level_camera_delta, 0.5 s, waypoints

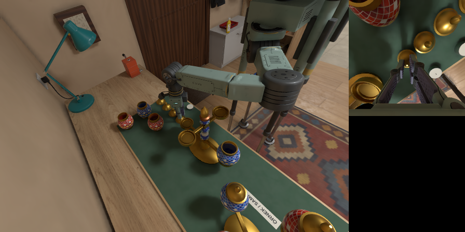R -58 605 537, 0 100 -1, 14 1 99, 12. Base. Camera 664, -11 75 65, 99 14 0

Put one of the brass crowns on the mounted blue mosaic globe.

R529354487500500500496 B500500500
